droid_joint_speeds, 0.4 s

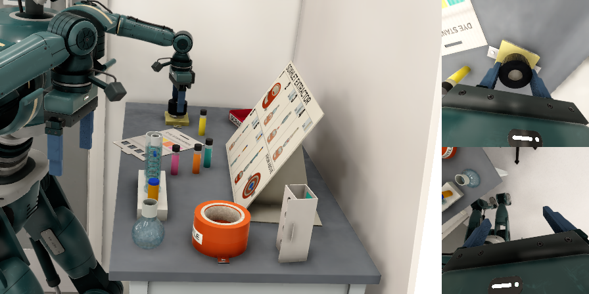R joints 123 83 -87 138 -59 111 -119, 249 -302 1108, -1 -1 -100, 0 -100 1, 110. L joints 91 117 -101 104 87 -81 -164, 212 595 905, 0 0 -100, -48 88 0, 59. Torso joints 394. Base. Camera 639 -1169 1539, -14 91 -39, 98 19 10

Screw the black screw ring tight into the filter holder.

[-0.02, 0.02, -0.02, 0.03, -0.04, -0.02, -0.01, 0.00, 0.06, 0.02, -0.07, 0.01, -0.04, 0.01, 0.34, 0.33, 0.013, 0.000, 0.000, 0.000]
